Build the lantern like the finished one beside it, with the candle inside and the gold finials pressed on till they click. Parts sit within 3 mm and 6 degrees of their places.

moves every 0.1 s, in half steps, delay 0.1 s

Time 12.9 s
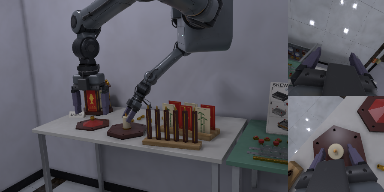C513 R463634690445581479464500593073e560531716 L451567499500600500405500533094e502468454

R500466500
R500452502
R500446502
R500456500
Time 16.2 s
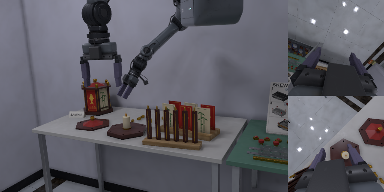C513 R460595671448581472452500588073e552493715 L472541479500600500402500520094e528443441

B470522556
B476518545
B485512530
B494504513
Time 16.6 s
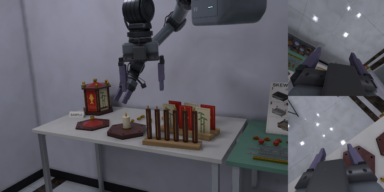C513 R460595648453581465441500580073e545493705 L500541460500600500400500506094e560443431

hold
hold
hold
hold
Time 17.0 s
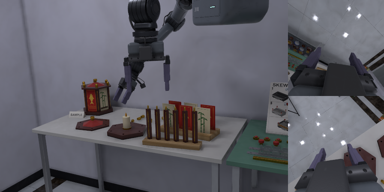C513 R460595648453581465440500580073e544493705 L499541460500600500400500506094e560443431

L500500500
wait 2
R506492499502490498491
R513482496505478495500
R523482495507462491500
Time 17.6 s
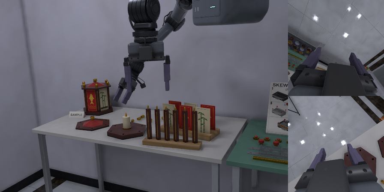C513 R461594648456582464436499577073e542490706 L500541460500600500400500506094e560443431

R536488491512446490491
R544492492514438490491
R548496493516434490491
R552500494520434491491
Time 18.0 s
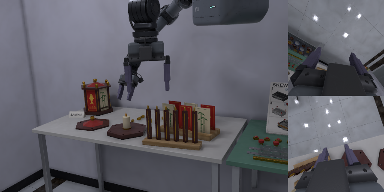C513 R469591646478588458410499544051e533482706 L499541460500600500400500506094e560443431

R552500494519434493491
R551502496519432497493
R549504497520432501500
R547504497520432503500
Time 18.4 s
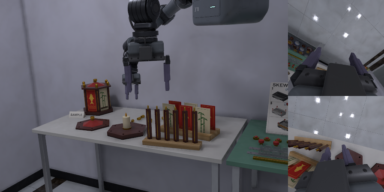C513 R480592645501594467400499493039e529485704 L499541460500600500400500506094e560443431

R547504497520432503500
R545506497519434507500
R543508496517434511500
R541510498516434513500
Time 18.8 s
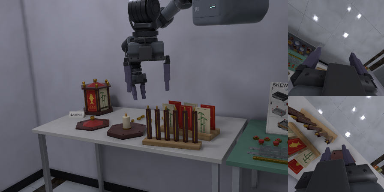C513 R491593645509598485417499444039e527488703 L499541460500600500400500506094e560443431

R537512497514434512500
R531514497512440514500
R523516497508448513500
R514518500505466509500
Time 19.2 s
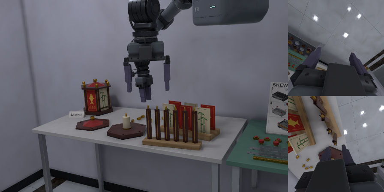C513 R498595644503600498452500412039e528490702 L499541460500600500400500506094e560443431

R506516499501484504500
R502510500
R502504500500498500500
hold
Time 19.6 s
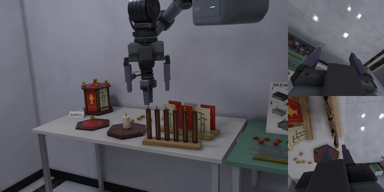C513 R499598644500600500463500407039e529491702 L499541460500600500400500506094e560443431

hold
hold
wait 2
R496518499
R494536499
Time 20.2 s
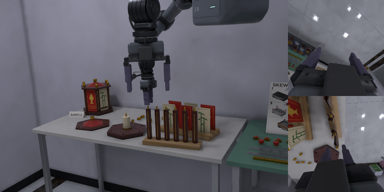C513 R499600644500600500464500407039e529493702 L499541460500600500400500506094e560443431

R496548497500502500500
R496550499
R500542500
R500528500
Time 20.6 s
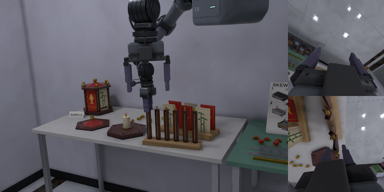C513 R499610644500600500463500407039e531500699 L500541460500600500400500506094e560443431

R500514500
hold
hold
hold
R500500500500500500462
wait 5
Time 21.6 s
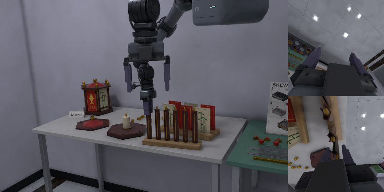C513 R499612644500600500463500407039e531501698 L499541460500600500400500506094e560443431

hold
hold
hold
hold
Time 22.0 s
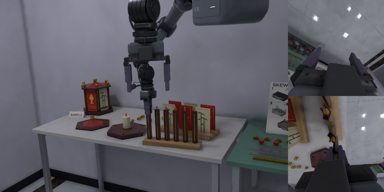C513 R499612644500600500463500407018e531501698 L499541460500600500400500506094e560443431

R500488500
R500470500
R489458504500508500500
R473454508500520500500
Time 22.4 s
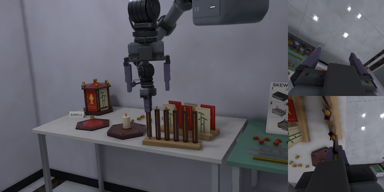C513 R498606644500600500461500408018e530497700 L500541460500600500400500506094e560443431

R451460519500536500500
R426472533500552500500
R414482550500564500500
R410488559500566500500
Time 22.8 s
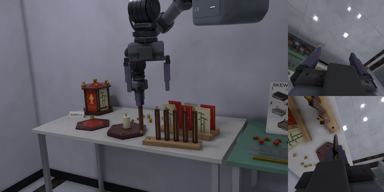C513 R483600651500600500430500429018e527495700 L499541460500600500400500506094e560443431

R415492566502566500500
R418494573502566500500
R424496577500566500500
R431498583500566500500
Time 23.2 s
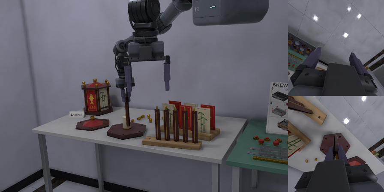C513 R464598667500600500404500473018e523497697 L499541460500600500400500506094e560443431

R436502587502564500500
R440504592502564500500
R447506597502566502500
R457508599502566502500
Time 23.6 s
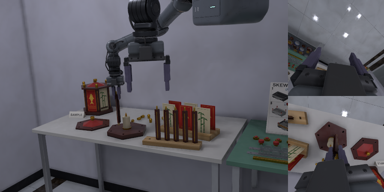C513 R451599687500600500403500524018e518500693 L499541460500600500400500506094e560443431

R468514592500562500500
R478520578500554500500
R488524555502538500500
R497524532502520500500
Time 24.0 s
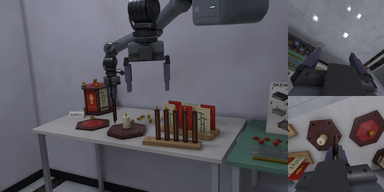C513 R446603704500600499420501560018e509502686 L499541460500600500400500506094e560443431

R498518514502508500500
R499508506
hold
hold
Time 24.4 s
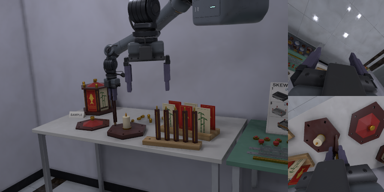C513 R446605706500600500422500563018e508503684 L499541460500600500400500506094e560443431

hold
R500500500500502500500
hold
R500500500500500500500
hold
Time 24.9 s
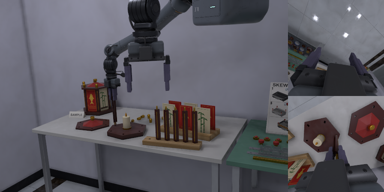C513 R446605706500600500423500564018e508503684 L499541460500600500400500506094e560443431

hold
R500506500
R500514500
R500520498
R500522498
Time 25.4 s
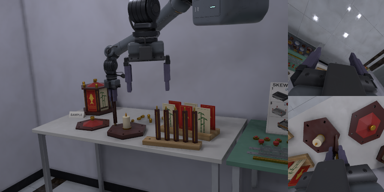C513 R446608706500600500423500564018e506504682 L499541460500600500400500506094e560443431

R502520500
R500516500
R500510500500500500500
hold
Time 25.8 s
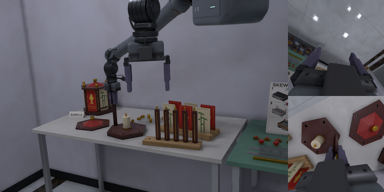C513 R446612706500600500423500564018e504505679 L499541460500600500400500506094e560443431

hold
R500502500500500500520
hold
hold
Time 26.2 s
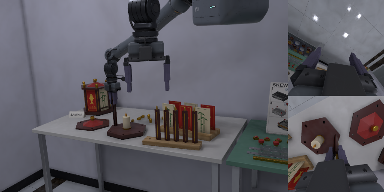C513 R446612706500600500423500563018e503505679 L499541460500600500400500506094e560443431

hold
hold
hold
R500488500
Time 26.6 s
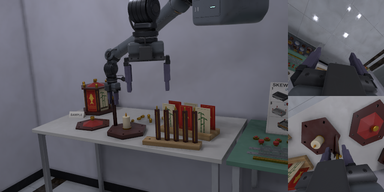C513 R446612706500600500423500563038e503505679 L499541460500600500400500506094e560443431

R500468500
R502444500500498500500
R505426497500496500500
R519430483500482500500
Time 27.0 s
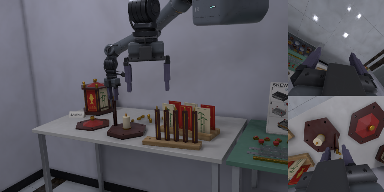C513 R446601706500600500422500562038e511501688 L499541460500600500400500506094e560443431

R541450458500460500500
R560470438500444500500e567462555
R570482426498438500500e558456547
R573488420498438500500e545448539
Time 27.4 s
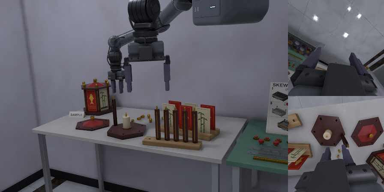C513 R458592694499600501404499529038e525492700 L500541460500600500400500506094e560443431

R575492418498438500500
R577496419498440500500
R577498419498442498500
R575498418498442498500
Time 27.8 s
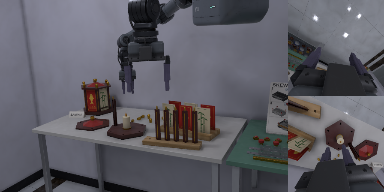C513 R476591676500600501401500483038e529480706 L500541460500600500400500506094e560443431

R575498420498442500500
R576502423498442500500
R576504423498440500500
R577506421500440500500
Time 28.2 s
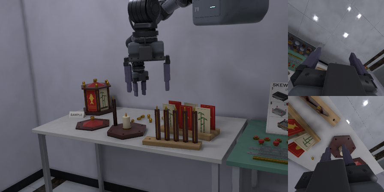C513 R493591658500600500419500441038e529478706 L499541460500600500400500506094e560443431

R574508422500440500500
R568514427500442500500
R555520442500448500500
R541524456500458500500
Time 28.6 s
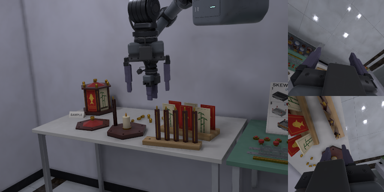C513 R508594643500600500452500412038e534490704 L500541460500600500400500506094e560443431

R524524475500474500500
R512520490500488498500
R503510496
hold
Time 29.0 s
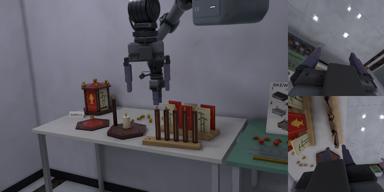C513 R511598639500600500464501407038e536496702 L500541460500600500400500506094e560443431

R500500502
hold
hold
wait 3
R498520502498502502500
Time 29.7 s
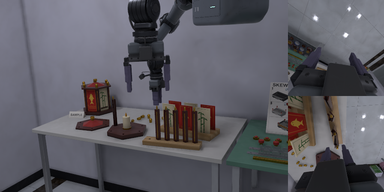C513 R511598639500600500464501407038e536496702 L499541460500600500400500506094e560443431

R496538501
R496548499
R496550499
R498542500
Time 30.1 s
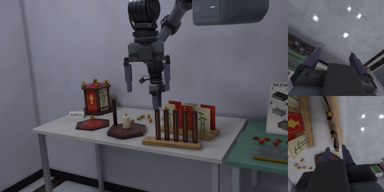C513 R510607639500600499463499407038e539501700 L499541460500600500400500506094e560443431

R500530500
R500514500
R500504500
hold
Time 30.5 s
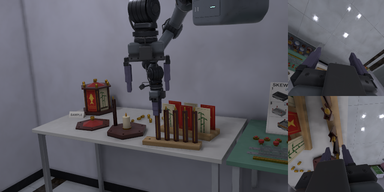C513 R510612639500600499463499407038e540503699 L500541460500600500400500506094e560443431

hold
R500500500500500500462
hold
hold
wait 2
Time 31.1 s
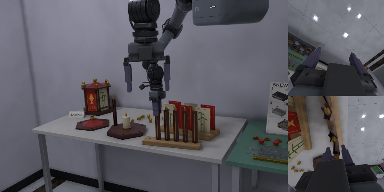C513 R510612639500600500463499407021e540503699 L499541460500600500400500506094e560443431

hold
R500496500
R498480500
R498464502500502500500
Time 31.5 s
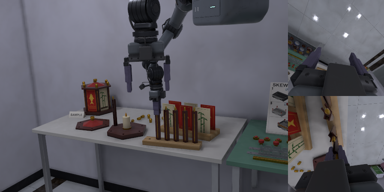C513 R510610639500600499463499407018e540502700 L500541460500600500400500506094e560443431

R495458509500514500500
R489458521500530500500
R480466537500548500500e495460518
R472478552500564500500e495456518
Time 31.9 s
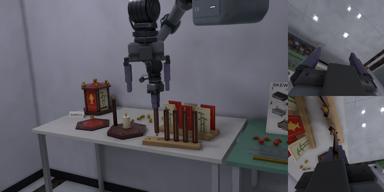C513 R507602644499600499443499418018e538494703 L499541460500600500400500506094e560443431

R469486560500572498500
R464488565500574500500
R464492567500574500500
R463494569500572500500
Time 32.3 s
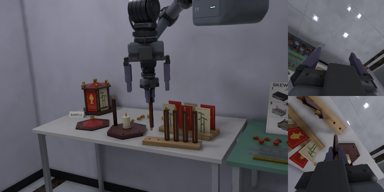C513 R500599658500600500408499461018e535483707 L499541460500600500400500506094e560443431

R461496571502572500500
R461496571502572500500
R461498571500574500500e490472502
R461498573500574500500
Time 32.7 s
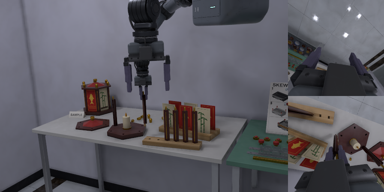C513 R491598674500600500401500516018e531475707 L499541460500600500400500506094e560443431

R461500571500574500500
R461500573502572500500
R463502571502572500500
R461502571500574500500
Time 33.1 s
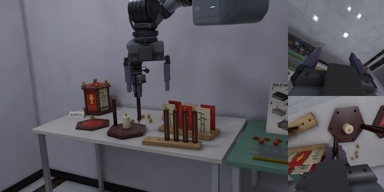C513 R482598690500600501426499567018e532476707 L499541460500600500400500506094e560443431

R463504569500574500500
R464506567502572500500
R464510563502572500500
R467514560500570500500
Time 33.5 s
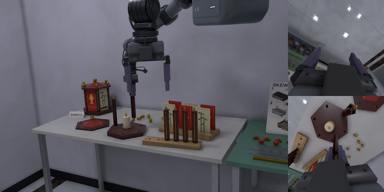C513 R474600705500600501474499596018e534487705 L500541460500600500400500506094e560443431

R472516550500564500500
R480520539502554500500
R486522524502534500500
R492520511502516500500
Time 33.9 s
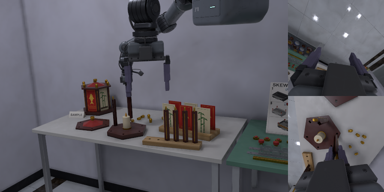C513 R469604714500600500513500599018e530497700 L500541460500600500400500506094e560443431

R497510506
R500502502
hold
hold
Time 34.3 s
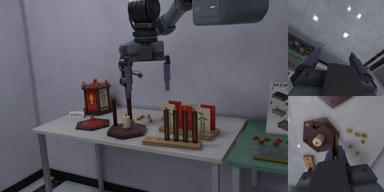C513 R469605714500600501516499599018e530498699 L499541460500600500400500506094e560443431

R500500500498500500500
hold
hold
R500508500
R500516502
